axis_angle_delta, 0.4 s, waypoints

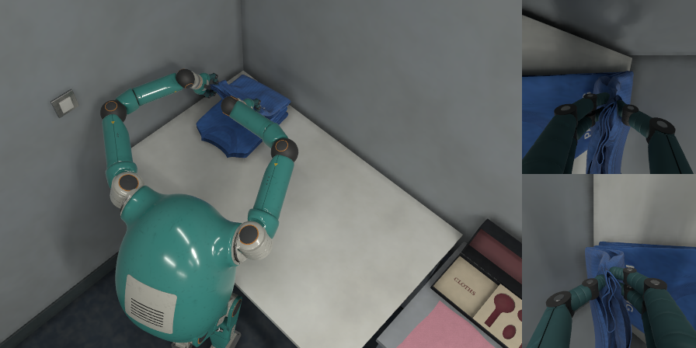R 681 27 175, 64 -15 -76, -74 17 -65, 2, tips 0 -11 144, 12 8 145, -12 9 146. L 734 246 176, 63 -14 -76, 74 -17 65, 4, tips 0 15 144, 12 -6 146, -12 -8 146. Base. Camera -582 -561 1801, 51 23 -83, 41 -91 0

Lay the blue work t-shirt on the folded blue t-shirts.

right position: -2.5 0.7 -3.0; rotation: 0.21 0.98 -0.01 4.4; gripper: 0.0; thumb: 0.0 2.7 -1.6; index: 0.0 -2.0 -1.0; middle: 0.0 -2.2 -1.2
left position: -2.5 0.7 -2.9; rotation: 0.20 0.98 -0.03 4.5; gripper: 0.0; thumb: 0.0 -2.9 -1.7; index: 0.0 2.4 -1.3; middle: 0.0 2.2 -1.2
